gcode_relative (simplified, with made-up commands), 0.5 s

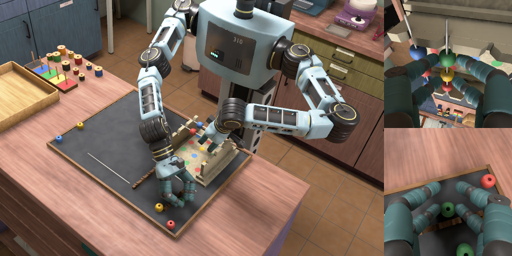R 597 194 42, 18 68 -71, 96 -26 0, 19, tips 19 -17 131, 19 18 131, -19 18 131, -19 -19 131. L 380 133 89, -24 -39 -89, 97 0 -26, 22, tips 19 18 131, 19 -19 131, -19 -15 130, -19 14 130. Base. Camera 1174 576 949, -62 -41 -67, -61 79 8

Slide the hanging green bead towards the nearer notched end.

T1 G91 G1 X-2.7 Y-9.9 Z15.7 A-0.2 B0.0 C0.1 S5.6
T1 M100 (thumb) 0.0 3.7 -1.3
T1 M100 (index) 0.0 -4.9 -1.5
T1 M100 (middle) 0.0 -5.2 -1.3
T1 M100 (ring) 0.0 5.5 -1.5
T2 G91 G1 X4.0 Y2.3 Z19.7 A0.3 B-0.3 C0.5 S29.5
T2 M100 (thumb) 0.0 1.7 0.1
T2 M100 (index) 0.0 -2.3 0.1
T2 M100 (middle) 0.0 -4.6 1.1
T2 M100 (ring) 0.0 6.2 1.1
